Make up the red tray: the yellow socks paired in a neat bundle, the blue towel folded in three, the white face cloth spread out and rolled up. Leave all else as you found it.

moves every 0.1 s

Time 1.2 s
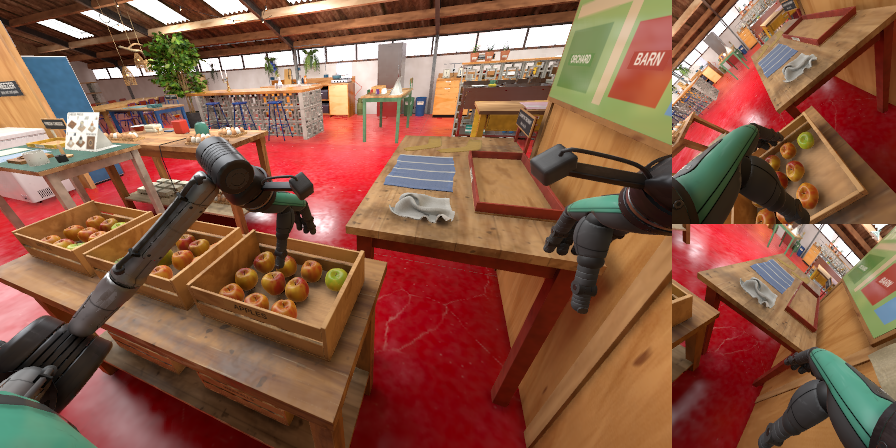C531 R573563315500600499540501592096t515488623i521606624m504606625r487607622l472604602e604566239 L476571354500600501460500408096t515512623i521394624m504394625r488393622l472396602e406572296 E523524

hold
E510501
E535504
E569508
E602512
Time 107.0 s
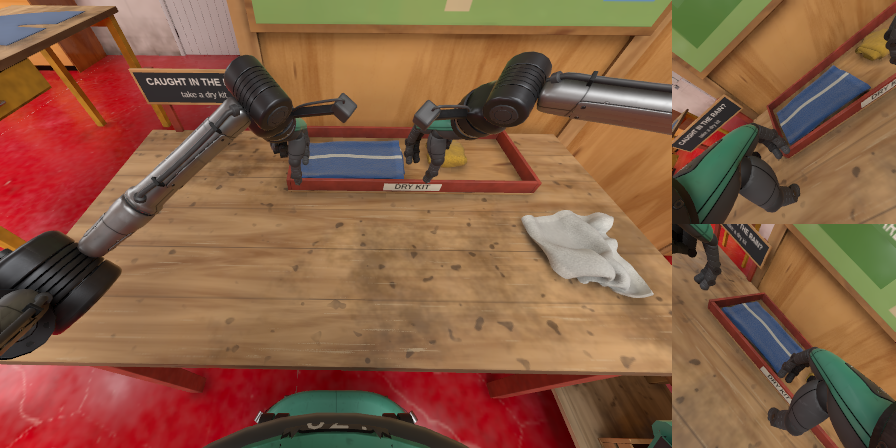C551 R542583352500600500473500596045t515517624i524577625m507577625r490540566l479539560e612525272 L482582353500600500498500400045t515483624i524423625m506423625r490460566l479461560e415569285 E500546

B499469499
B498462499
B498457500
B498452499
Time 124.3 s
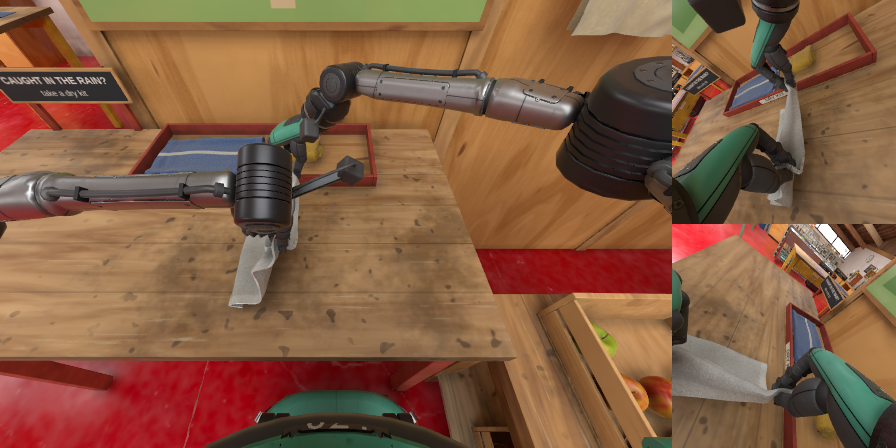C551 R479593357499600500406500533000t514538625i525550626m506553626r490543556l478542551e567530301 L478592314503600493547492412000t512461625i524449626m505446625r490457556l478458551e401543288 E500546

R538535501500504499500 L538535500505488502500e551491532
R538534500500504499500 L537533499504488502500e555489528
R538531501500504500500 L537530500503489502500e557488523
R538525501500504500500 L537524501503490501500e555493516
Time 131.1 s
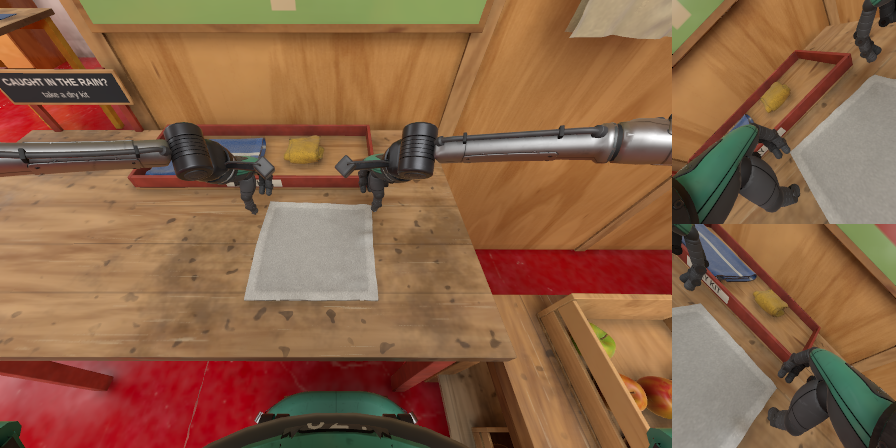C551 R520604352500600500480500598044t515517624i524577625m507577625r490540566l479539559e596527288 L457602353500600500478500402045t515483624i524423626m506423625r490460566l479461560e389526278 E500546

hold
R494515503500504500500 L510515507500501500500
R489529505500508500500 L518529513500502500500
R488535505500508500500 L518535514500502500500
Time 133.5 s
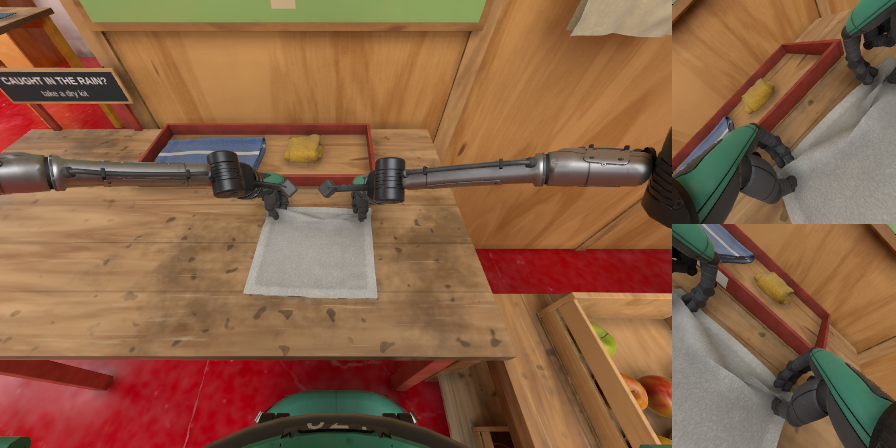C551 R515620354499600500490500600012t515531625i524557626m507559625r490540566l479539559e587536294 L465618358501600500475500403014t515471625i524443626m506441625r490460566l479461560e397533287 E500546

Rt500506500i500492499m500494500 Lt500493500i500506500m500504501
Rt500506500i500491499m500494500 Lt500494500i499506500m500504501
Rt500507499i500492498m500494499 Lt500494500i499506500m500505500
Rt500504499m499493499 Lt500492499i500507498m500506499
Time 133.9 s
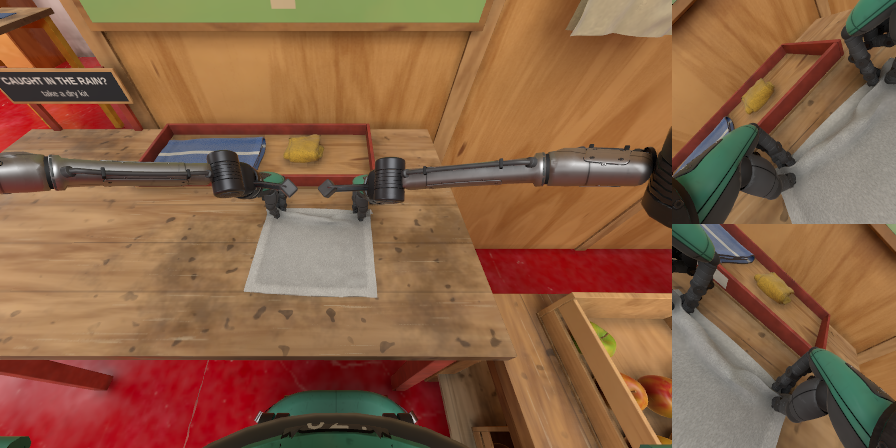C551 R515619354499600500490500600004t515533626i525550626m507554626r490540566l479539559e587536294 L465617358500600500475500403005t515467625i524449626m507445626r490460566l479461560e397533287 E500546

Ri499497499m499493499 Lt500496499m500506499
Rt501513496i497494498m499494497 Li500502500m500506500
Rt503530489i495487495m499488493r500500498l500501498 Lt502479493i497508497m499508496r500500499l500500499
Rt505544478i493480490m498482487r500500497l501500497 Lt504464484i494515493m498514491r500500497l500500497
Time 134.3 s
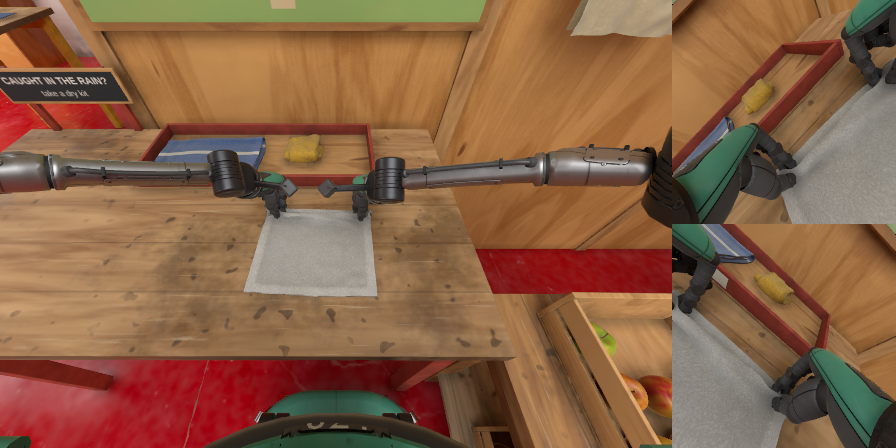C551 R515619354500600500490500600002t515533625i524549625m508552626r490540565l478539558e587536294 L465617358500600500475500403002t515467625i525452625m507448626r490460565l479461559e397532287 E500546

Rt506547474i492478488m497480486l501501497 Lt507453475i492521489m497520487
Rr500500497l501501497 Lr500500497l501500497
Rr500500497 Lm498520487r500500497
Rm498479487l500500498 Lr500500497l501499498
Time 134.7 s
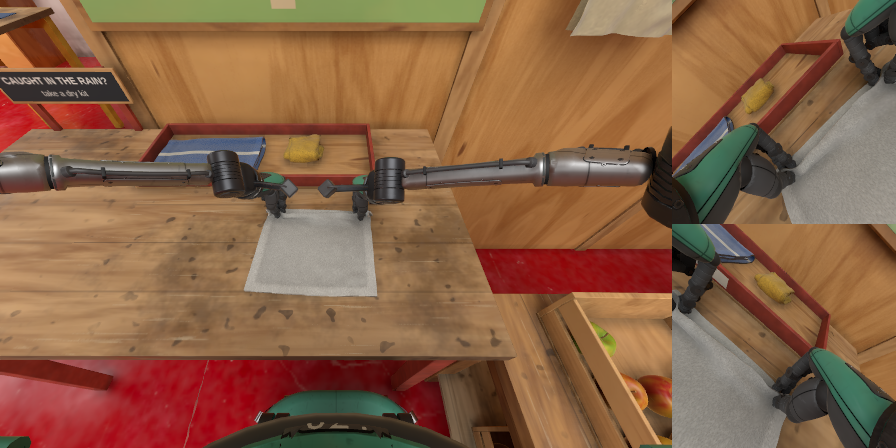C551 R515620354499600500490500600001t515535625i524549625m506552626r490540561l479540555e587536294 L465618358500600500475500403001t515465625i524452625m506447626r490460561l479460556e398533287 E500546

Rr500500497l500500498 Lt507455475r500500497l500500498
R502500501l500500498 L498501500m498521487r500500497l500500498
R501481503r500501497l500501498 L498482503l500500498
R501458506 L498460506r500499498l500499498
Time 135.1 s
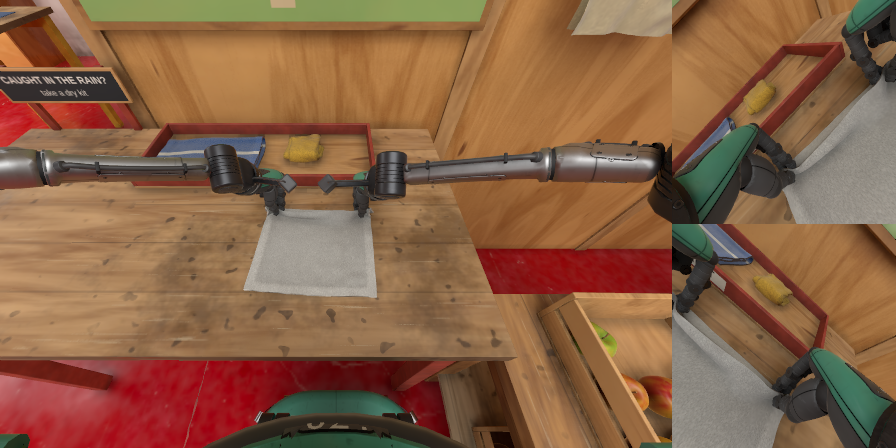C551 R515615354500600500490500600001t515535625i524549625m506552626r490541558l479541552e588535293 L465613358500600500475500403001t515465625i524452625m506447626r490460558l479460553e397531286 E500546

R499443507501499500500r500501498l500501499e506471497 L498444508501499500500l500499498e493474493
R499442506502499500500r500501499l500501499e505470497 L497442506502499500500e494474491
R497442508503498500500r500501499e503473496 L496442506502499500500r499499499l500499499e493477491
R495443510503497500500r500501499e501477497 L495443506503499499500e493480489
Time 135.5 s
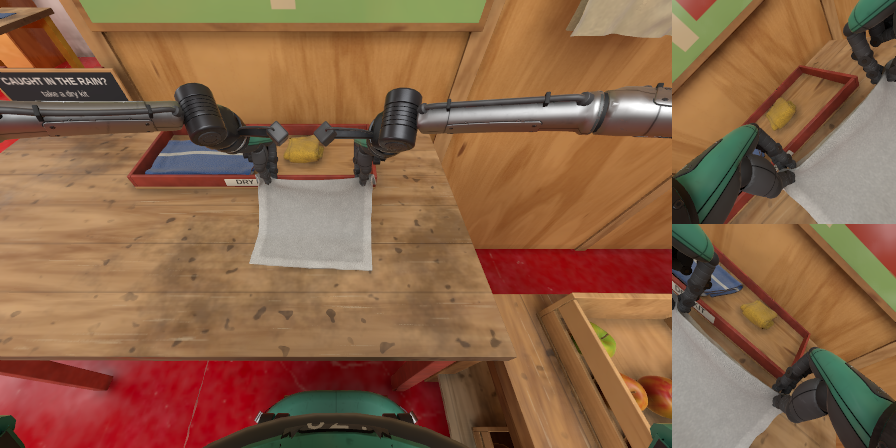C551 R514591358500600503488497599001t515535625i524549625m506552626r490542557l478542551e590524292 L463589361501600502476503403001t515465625i524451625m506447626r490459557l478459551e394522283 E500546

R494444511503496500500t506545475r499501499e500479497 L493444507503498499500r500499499e493480491
R494444511503496500500e499480497 L493444507503498499500r500498499
R494443511503496501500e497479498 L493444507503498500500
R494446509503497501500e496481497 L494447506503498500500
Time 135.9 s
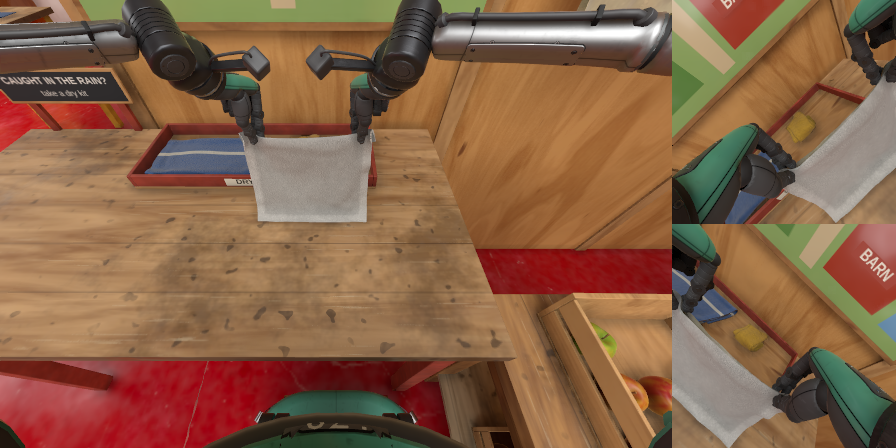C551 R511568363499600507483493598001t515535625i524549625m506552626r489543556l478542551e590515290 L461566364502600507479508403000t515465625i524451625m506447626r490457556l478458551e392514279 E500546

R496466505502498500500e497487498 L496467503
R498487502501499500500e499495499 L498486501
L499501500500500500500
L500501501
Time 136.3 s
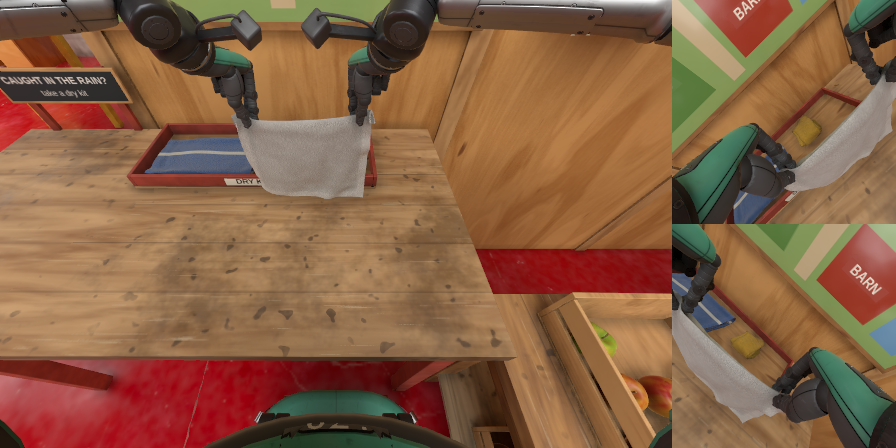C551 R511562364498600508482491598001t515535625i524549625m506552626r489543556l478542551e589511290 L460560365502600508480509402000t515465625i524451625m506447626r490457556l478458551e392511278 E500546

hold
hold
hold
R501500499 L499500499
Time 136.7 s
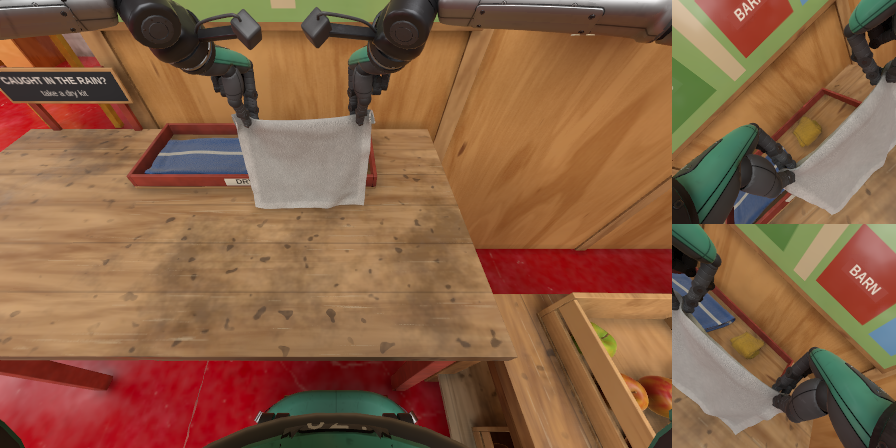C551 R511562364498600509482491598001t515535625i524549625m506552626r489543556l478542551e589511290 L460560365502600509480509402000t515465625i524451625m506447626r490457556l478458551e392511278 E500546

hold
hold
hold
hold
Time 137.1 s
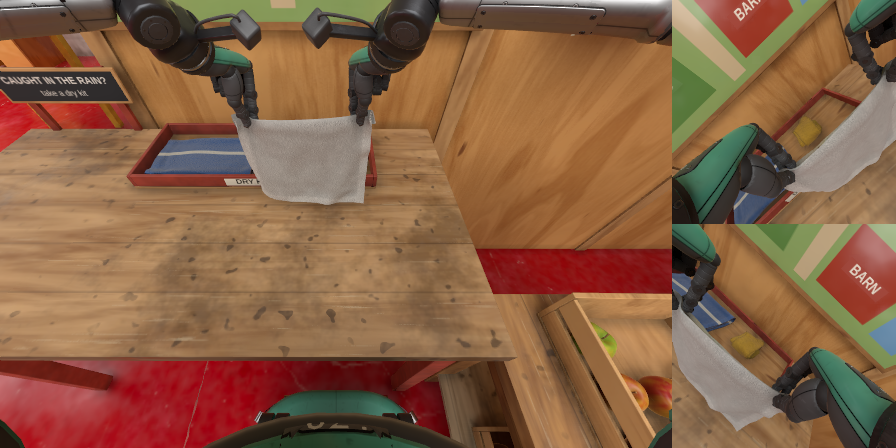C551 R511562364498600508482491598001t515535625i524549625m506552626r489543556l478542551e589511290 L460560365502600509480509402000t515465625i524451625m506447626r490457556l478458551e391511278 E500546

hold
hold
hold
hold
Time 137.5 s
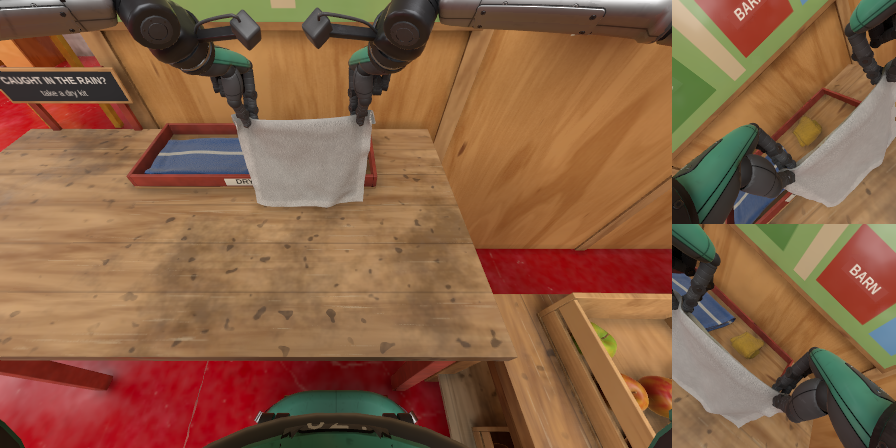C551 R511562364498600508482491598001t515535625i524549625m506552626r489543556l478542551e589511290 L460560365502600509480509402000t515465625i524451625m506447626r490457556l478458551e391512278 E500546

hold
hold
hold
hold
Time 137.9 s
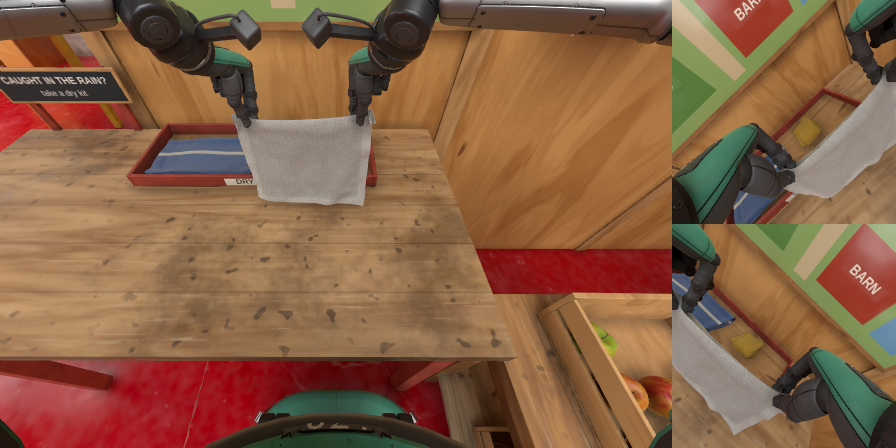C551 R511562364498600508482491598001t515535625i524549625m506552626r489543556l478542551e589511290 L460560365502600509480509402000t515465625i524451625m506447626r490457556l478458551e391512278 E500546

hold
hold
hold
hold
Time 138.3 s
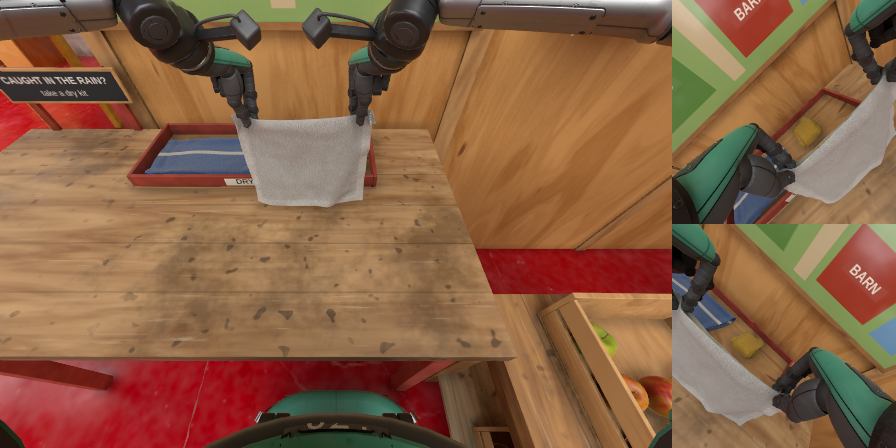C551 R511562364498600508482491598001t515535625i524549625m506552626r489543556l478542551e589511290 L460560365502600509480509402000t515465625i524451625m506447626r490457556l478458551e391512278 E500546

hold
hold
hold
hold
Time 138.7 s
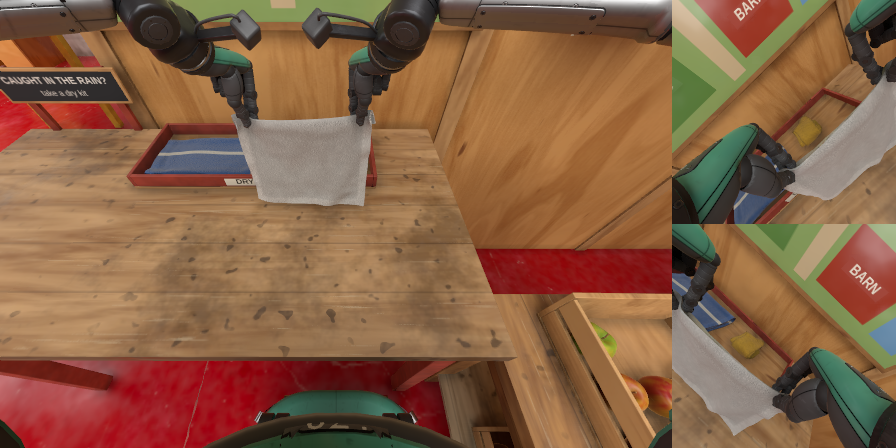C551 R511562364498600508482491598001t515535625i524549625m506552626r489543556l478542551e589511290 L460560365502600509480509402000t515465625i524451625m506447626r490457556l478458551e391512278 E500546

hold
hold
hold
hold
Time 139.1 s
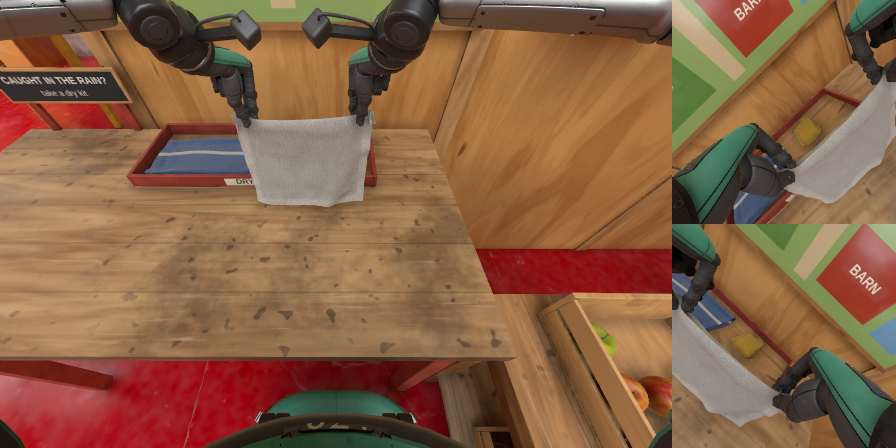C551 R511562364498600508482491598001t515535625i524549625m506552626r489543556l478542551e589511290 L460560365502600509480509402000t515465625i524451625m506447626r490457556l478458551e391512278 E500546

hold
hold
hold
hold
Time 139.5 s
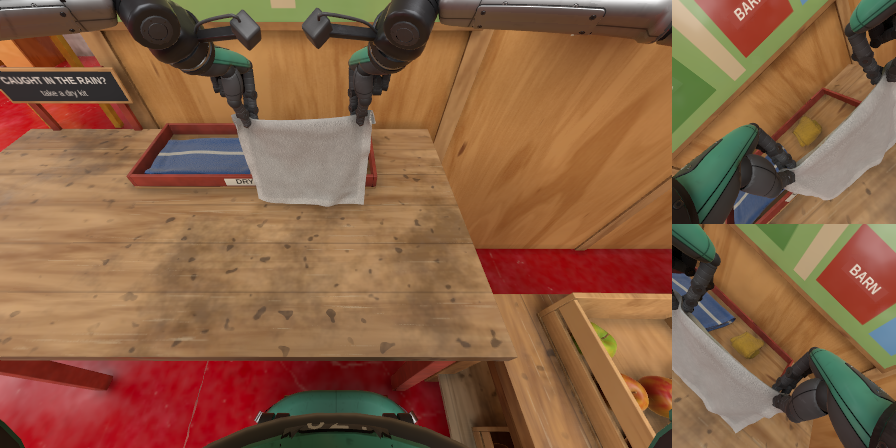C551 R511562364498600508482491598001t515535625i524549625m506552626r489543556l478542551e589511290 L460560365502600509480509402000t515465625i524451625m506447626r490457556l478458551e391512278 E500546

hold
hold
hold
hold
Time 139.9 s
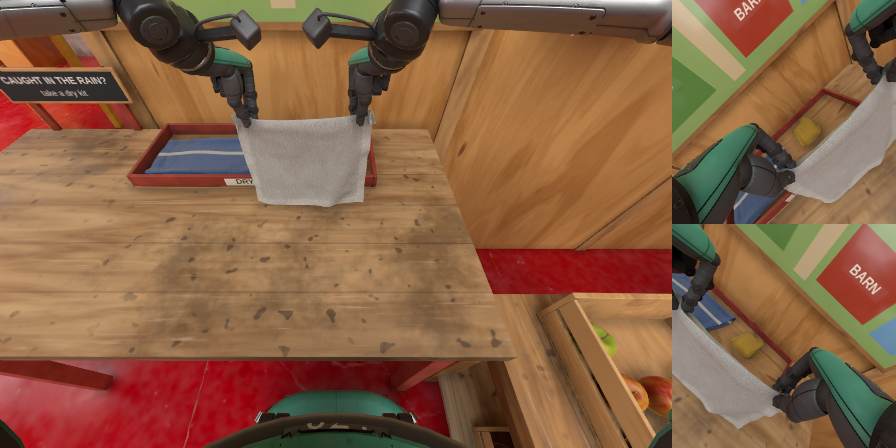C551 R511562364498600508482491598001t515535625i524549625m506552626r489543556l478542551e589511290 L460560365502600509480509402000t515465625i524451625m506447626r490457556l478458551e391512278 E500546

hold
hold
hold
hold
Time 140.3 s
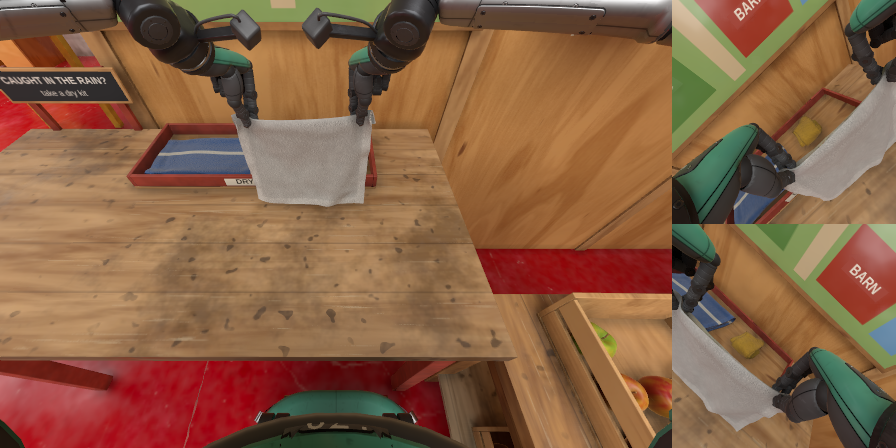C551 R511562364498600508482491598001t515535625i524549625m506552626r489543556l478542551e589511290 L460560365502600509480509402000t515465625i524451625m506447626r490457556l478458551e391512278 E500546

hold
hold
hold
R500515485 L500514484
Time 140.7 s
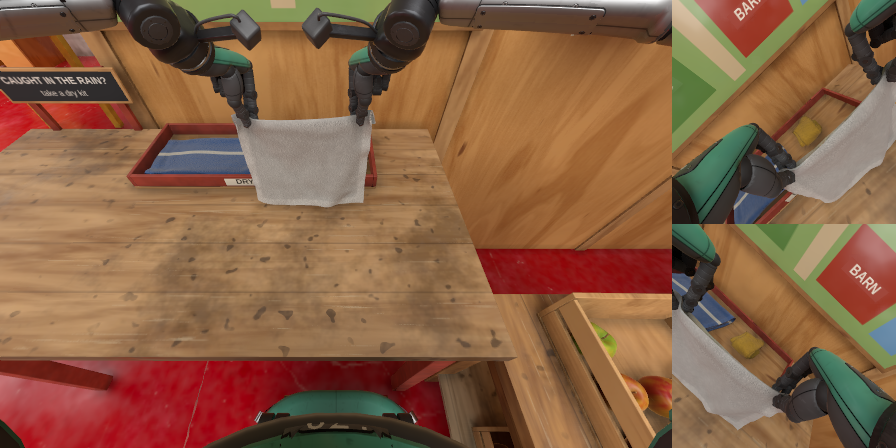C551 R511562364498600509482491598001t515535625i524549625m506552626r489543556l478542551e589511290 L460560364502600509480509402000t515465625i524451625m506447626r490457556l478458551e391512278 E500546

R500530470 L500530469
R500538461 L500538461499500500500
R500536462 L500537461
R500538463499500499500e509512497 L500537462
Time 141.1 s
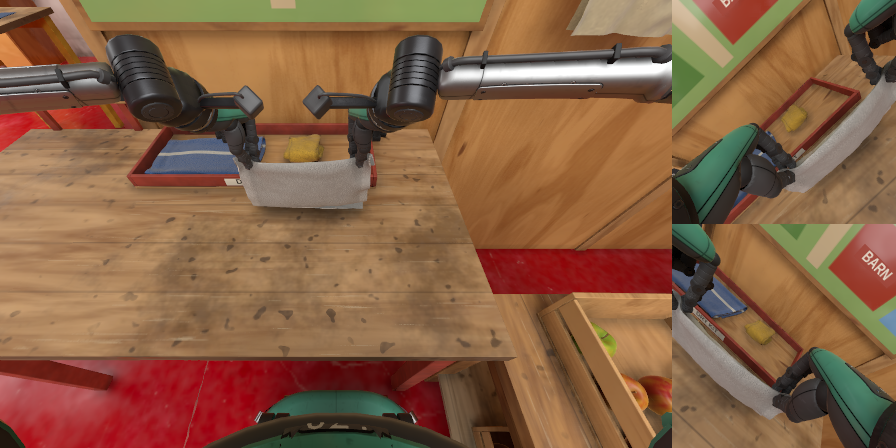C551 R510577348498600509482491598001t515535625i524549625m506552626r489543556l478542551e594516288 L460576349502600508480508402000t515465625i524451625m506447626r490457556l478458551e385517272 E500546

R500538463e506510498 L500538462
R500538463499500500500e504513499 L500537462499500500500
R500538462499500500500e503516500 L500537462
R500538462e501517501 L500537462
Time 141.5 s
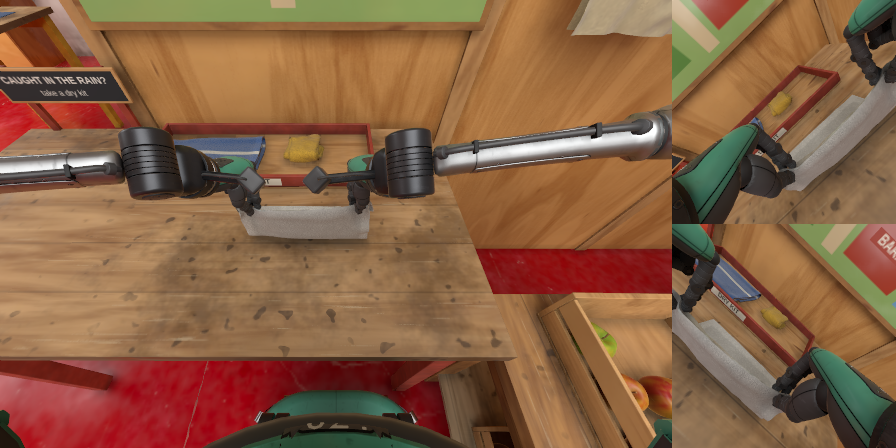C551 R510593333499600508482492598001t515535625i524549625m506552626r489543556l478542551e597522287 L459591334502600508480508402000t515465625i524451625m506447626r490457556l478458551e380524267 E500546

R500538463 L500537462499500500500
R500535463499500500500 L500535462
R500533462498500499500 L500532461498500501500
R500526461497500499500e498516502 L500525461497501501500
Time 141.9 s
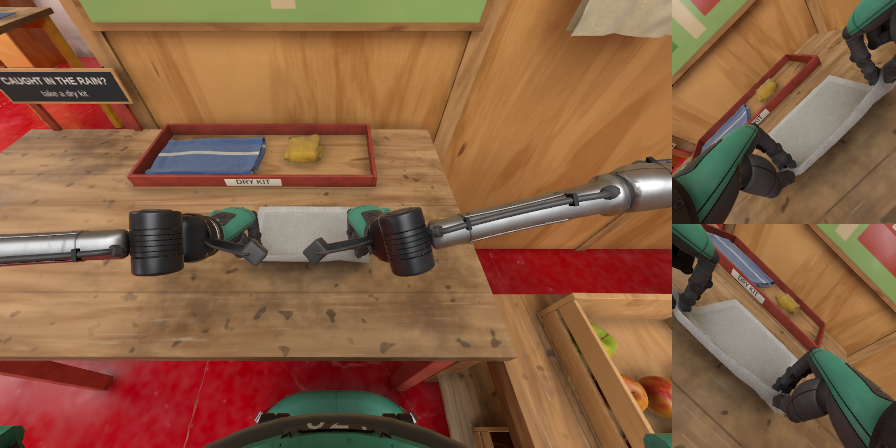C551 R510607317499600506482493598001t515535625i524549625m506552626r489543556l478542551e597530288 L459606318501600506480506402000t515465625i524451625m506447626r490457556l478458551e378530262 E500546

R500520463495499499500e497510502 L500519464495501501500
R500513474492499499500e498504501 L500513474492500501500
R500510489488500499500e499500501 L500510488488500501500e502502504
R500508507485500500500e500495500 L500508506485500500500e506497513
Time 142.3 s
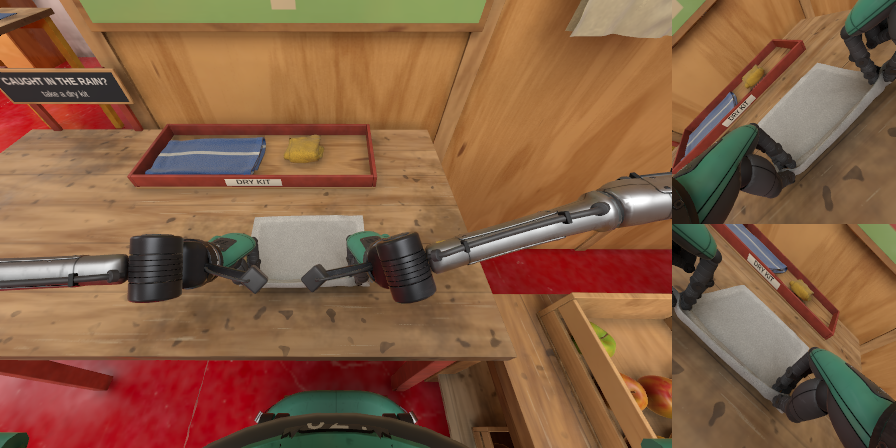C551 R510613308500600494482506598001t515535625i524549625m506552626r489543556l478542551e596533289 L459611309500600493480494402000t515465625i524451625m506447626r490457556l478458551e377533261 E500546

R500507519483500500500 L500507518483500500500
R500504526485499500500 L500505525485501500500
R500504526487499500500 L500505526487501500500
R501504526488499501500 L499504526489500500500i492521488
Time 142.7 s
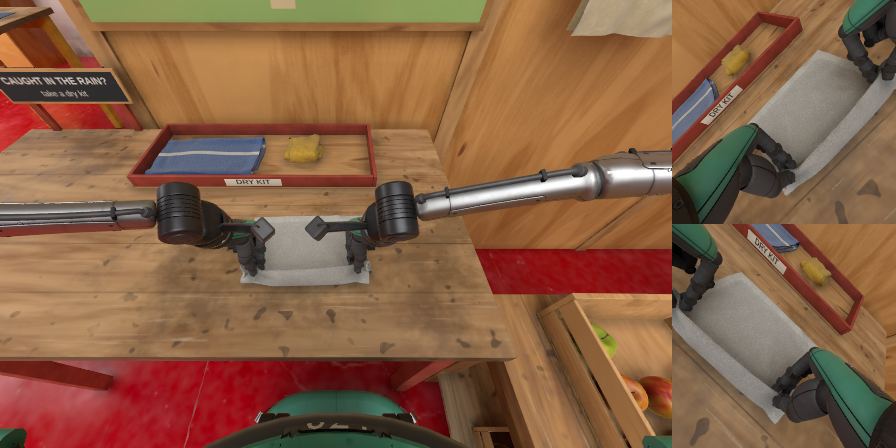C551 R510615317500596473481527595000t515535625i524549625m506552625r489543556l478542551e594531290 L459614318500596473479473406000t515465625i524452625m506448625r490457556l478458551e382530269 E500546

R501504522489499501500 L500504522490500500500
R500503508 L500503507493500500500
R500501493498500500500t506544476 L500501493t506456476i492521489m498520487
R500499490t504536483i495485492m499486491r500500502l500499501 L499499490t505464483i494514493m498515491r500501502l500500501
